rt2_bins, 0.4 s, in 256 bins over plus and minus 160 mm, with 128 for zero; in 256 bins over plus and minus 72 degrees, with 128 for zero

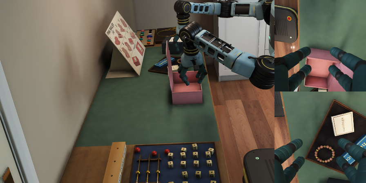R 520 -245 924, 0 1 -100, 100 -1 0, 60, tips 18 -38 131, 19 38 131, -19 38 131, -19 -37 131. L 502 250 977, 0 -21 -98, 99 15 -3, 32, tips 18 24 131, 19 -24 131, -19 -24 131, -19 24 131. Base. Camera 542 1583 1640, 13 -88 -46, -99 -8 -11

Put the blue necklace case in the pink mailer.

0 127 130 128 128 128 128 119 128 128 128 128 128 128 128 128 128 128 128 128 128 130 128 128 128 128 181 128 128 128 128 128 128 128 128 128 128 128 128 130 113 128
